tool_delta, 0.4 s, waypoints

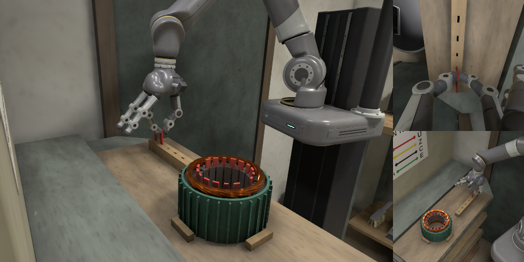R -100 254 761, -7 100 -4, -81 -8 -58, 0, tips 0 -13 176, 30 118 162, 0 9 178, -30 118 163. Camera 363, 1 33 95, 100 -3 0

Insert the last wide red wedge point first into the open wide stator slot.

R500501489t500509497i500487509m500486494r500491507
